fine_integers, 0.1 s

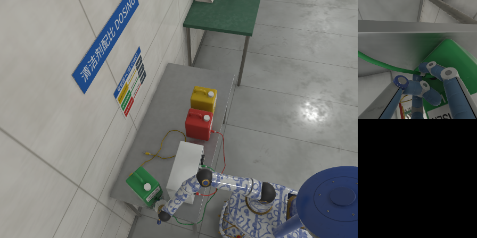R 654 144 850, 36 -39 -85, 82 -31 49, 18, tips 0 28 102, 11 5 146, -10 6 145. Base. Camera 292 474 2559, 21 -49 -85, -96 -29 -8
65416,14430,84966,21696,14020,1272,1848,0,2788,10173,1149,477,14607,-992,563,14528,0,0,0

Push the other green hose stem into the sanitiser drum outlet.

65261,14521,85003,21692,14030,1268,3100,0,2780,10080,2058,970,14487,-1894,1055,14408,-13,4,4
